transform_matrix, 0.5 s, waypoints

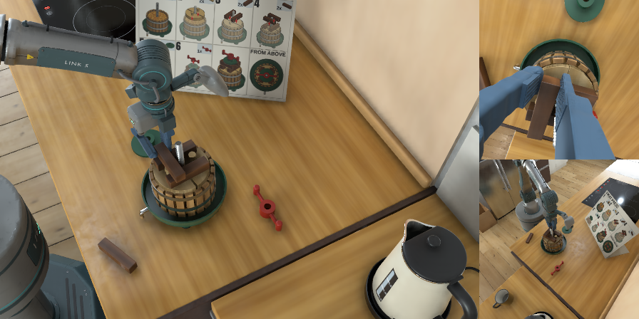R 541 -39 165, -1 1 -100, 94 35 0, 23. Base. Camera 520 -807 1166, 14 56 -81, 97 -24 1
matrix: -0.345 0.939 -0.007 0.541 0.939 0.345 0.008 -0.039 0.009 -0.004 -1.000 0.165; gripper: 0.023
base: 0.000 0.000 0.000

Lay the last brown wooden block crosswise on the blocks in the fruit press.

matrix: -0.350 0.937 -0.008 0.541 0.937 0.350 0.008 -0.039 0.010 -0.005 -1.000 0.165; gripper: 0.033
